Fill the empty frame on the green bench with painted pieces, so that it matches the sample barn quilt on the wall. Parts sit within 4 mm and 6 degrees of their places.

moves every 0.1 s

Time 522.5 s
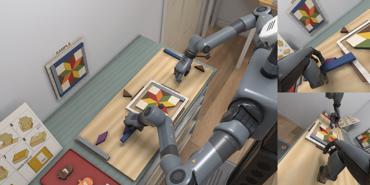C550 R563779510499600501428500431026t517518608i527575609m506544574r487540567e659699542 L495776428501600500588499453007t517471608i525440609m506456564r487458557e533704327

R536501535500501499500 L510500555e476538541
R536500535499501499500 L510500555500499500500i499508496m500499499r500499499e479534545
R535500535 L510499555
R535501535500501500500 L509499554
R536504535 L509500554500499501500
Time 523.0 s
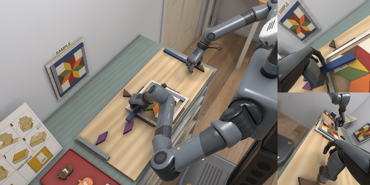C550 R583779529499600500426499432026t517518608i527575609m506544574r487540567e670682538 L500776457501600500589499454007t517471608i525440609m506455563r486457556e523722351

R533505532500501500500 L510501554e491516553
R527507526 L510501554501499500500e494512553
R519507519499500499500 L509503548e498509548
R512506511 L507505540
R506504505 L504505528
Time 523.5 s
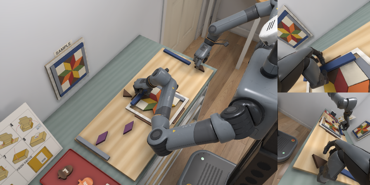C550 R594782539499600499426498433026t517518608i527575609m506544574r487540567e673677535 L505777481501600500589499455007t517471608i525440609m506455563r486457556e521728378

L503504516
L501503507501499501500
hold
L500500500500500500500
hold
hold
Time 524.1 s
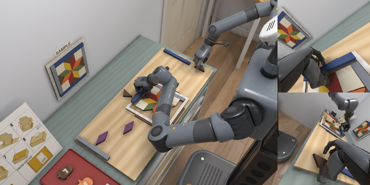C550 R594783540499600499426499433026t517518608i527575609m506544574r487540567e673677536 L505778485501600500590500456007t517471608i525440609m506455563r486457556e522729383

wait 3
L501502499499498498500
L501504499499497496500
L501506500499498497500
L500507500
R500503500 L501506499
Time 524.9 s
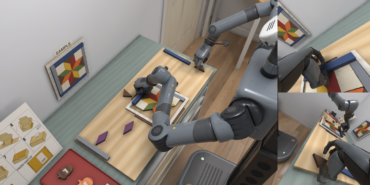C550 R594783540499600499426499433026t517518608i527575609m506544574r487540567e673677536 L506781485505600499591495458007t517471608i525440609m506455563r486457556e522730384

R500507500 L502504498
R500509500
R500508500
R500506500 L500502500
R500503500501500501500t500503500i500497500 L501504500t501494498i500506497
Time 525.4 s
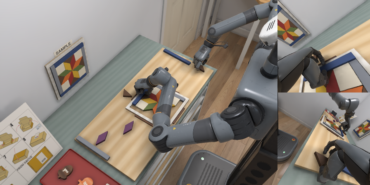C550 R594787540499600499426499433026t517518608i527575609m506544574r487540567e672680536 L506782485504600499591496458007t517471608i525440609m506455563r486457556e523731383

Rt500505500i499495500 Lt500498499i500502499
Ri499495500 L500501499t500501500i500499500
Ri499495500 Lt500502500i500498500
Rt500502500i499494500 Lt500503500i500497500
Ri499494500 Li500495500m500501504r500501503
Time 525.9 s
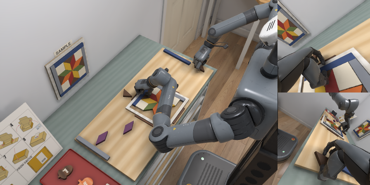C550 R594787540498600500426499433018t517522608i526569610m506544574r487540567e672680536 L507783484504600499591496458010t517473608i525438609m506455563r486457556e523731383

Rt500499499i500498499 Lt500499500m500501507r500501505
R500501500t501502498i500497497m500500498r500500498 Lt500499500i500498500m500502507r500501505
R500501500i500498498m500500497r500500497 L500499500m500500506r500501505
R500498500t501505499i500496499m500500497 L500495500m500500504r500501505
R500494499i499494498m500500497r500500497 L499490499500499500500t500502500i500497500m500499503r500501504
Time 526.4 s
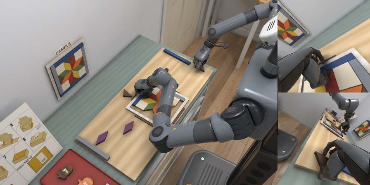C550 R594787540498600500426499433017t517523607i526568609m506544572r487540564e672680536 L507782484504600499591496458011t517473608i526435609m506456573r487459564e523731383

R500489500t500505499m500500497r500500497 L495490494500496500500
R499485499i499493497m500500497r500500497 L491493487500493500500t500502500m500500501e497496492
R495482493t500506498i499492497m500500497r500500497 L484496476500488500500r500500501e497496486
R489480487 L477497468500484500500
R480483478t501507498m500500497r500501498 L472499461499480500500
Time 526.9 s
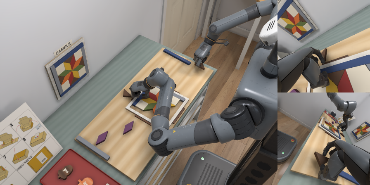C550 R592779537498600500426499433017t517523608i526568609m506544567r487540560e673674535 L500779475504600500597496474015t517475608i526432609m506456575r487459567e522730377

R472488471500499499500 L469500458499478500500
R467495465 L469501456499477500500e501499479
R464498461500499501500t501507497i499492497m500501498r500501498 L469501456499477501500e500497481
R463499459500499501500e485530511 L469500457499477501500e501497483
R463499459e480533512 L469500457499477501500e502498485
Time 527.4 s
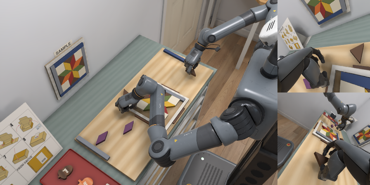C550 R574776519499600500427499432017t517523608i526568610m506545564r487542557e668685539 L483779452504600501599496517015t517475608i526432609m506456575r487459567e522729366

R463500460500499501500e476536510 L469500456499477501500e502498487
R463500460 L469500456499477501500e501498488
R463500460 L469500457499477501500e501497490
R463500460500499500500 L469500456499477501500e500497492
R463499460 L469500456499477501500e500497494
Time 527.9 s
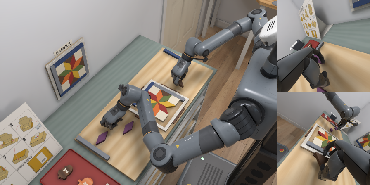C550 R554776497500600500428500430017t517523608i526568610m506545564r487542557e652706543 L466779429502600501583498556015t517475608i526432609m506456575r487459567e523728360

R463499460500499501500 L469500456499477501500e499497497
R463500460 L469501457499477501500e498496500
R464500460 L471503458499478501500e498497502
R464500461500499500500 L475504464499481501500e498498504
R463500461 L480505472499485501500e498499505
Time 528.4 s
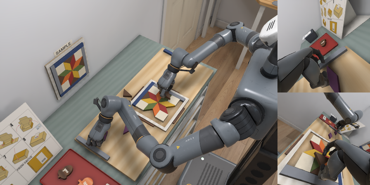C550 R536776478500600500429500429017t517523608i526568610m506545564r487542557e627721538 L450780409501600501556499583015t517475608i526432609m506456575r487459567e522726360

R463502460500499501500 L487504482500490501500
R464503461 L493503490500495501500
R470506467500499501500 L498501496
R477508474 L500500499
R485508484
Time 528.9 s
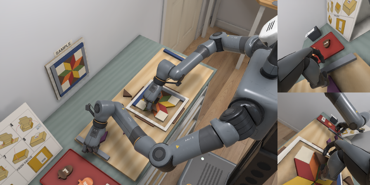C550 R516778457500600501431500428017t517523608i526568610m506545564r487542557e606728526 L445782402500600501545499589015t517475608i526432609m506456575r487459567e522726361

R492506492
R497504497 L500500500500499500500
R499501499
hold
hold
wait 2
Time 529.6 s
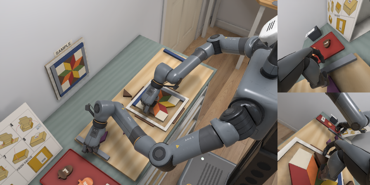C550 R514780454499600500431500428017t517523608i526568610m506545564r487542557e604729524 L445782402500600501544499590015t517475608i526432609m506456575r487459567e522727361

hold
R499501501498500497500
R499503501496501494500
R499507501
R500511501
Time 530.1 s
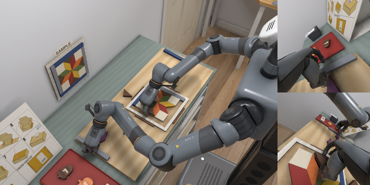C550 R513782455504600497430501428017t517523608i526568610m506545564r487542557e603729523 L445782402500600501544499590015t517475608i526432609m506456575r487459567e522727361

R501510501
R502505501 L501499500
R502502501
R501501501t501505498i499493497
Rt501502499i500498499
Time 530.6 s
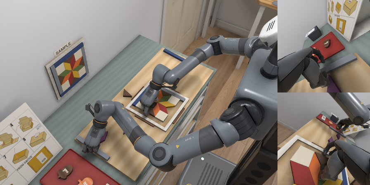C550 R514784455504600497430501428017t517523608i526568610m506545564r487542557e603730523 L445782402500600501544499590015t517475608i526432609m506456575r487459567e522727361

Rt500499500i500501500
Rt500498500
Rt500497500i500502500
Ri500504500m500499504r500499503
Rt500499500m500500506r500498506
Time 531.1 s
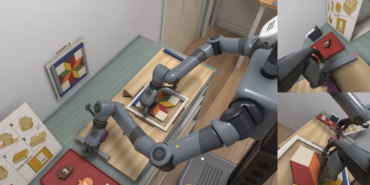C550 R514784455504600497430501428021t517520608i526571610m506545566r487541558e603730523 L445782402500600501544499590015t517475608i526432609m506456575r487459567e522727361

Rm500500506r500498506
R501499500i500500499m500500506r500499506
R501495500m500499505r500500504
R499490501t500498500i500502500m500499504
R494489506500501500500t500497500i500503500
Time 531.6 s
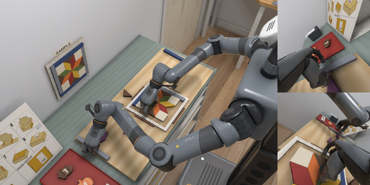C550 R514782456504600497430500428023t517519608i526573609m506544574r487540566e603729523 L445782402500600501544499590015t517475608i526432609m506456575r487459567e522727361

R488491512500503500500r500500501
R478493519501504501500
R470495525501505501500i500501500
R464498531502507501500
R461500534502508502500e483490492
